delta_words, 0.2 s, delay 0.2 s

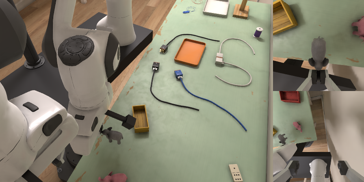R -170 360 120, 0 100 0, -54 0 -84, 80. L -118 534 327, 0 100 -1, -24 -1 -97, 6. Camera 610, -2 75 66, 100 2 0

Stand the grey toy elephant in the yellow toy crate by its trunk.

R right 0 L right 24 up 13 away 24 cw 16 close 6
